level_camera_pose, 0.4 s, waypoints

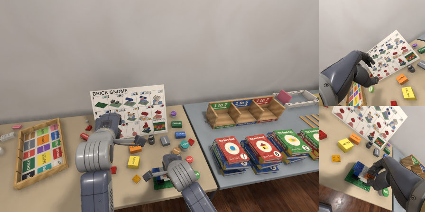R 36 659 325, -1 100 0, -12 0 99, 9, tips 15 33 124, 25 56 125, 4 57 125, -10 43 56, -22 42 51. L -158 448 385, -6 90 43, 14 44 -89, 42, tips 15 -18 124, 24 -75 126, 6 -75 125, -10 -40 66, -21 -39 59. Base. Camera 761, 0 65 76, 100 0 0
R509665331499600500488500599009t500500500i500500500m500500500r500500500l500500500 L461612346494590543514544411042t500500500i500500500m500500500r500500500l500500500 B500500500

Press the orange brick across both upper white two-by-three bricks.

R509666331499600500488500599000t502511497i499495498m504495498r500500499l501500500 L461612347494590543514544411042
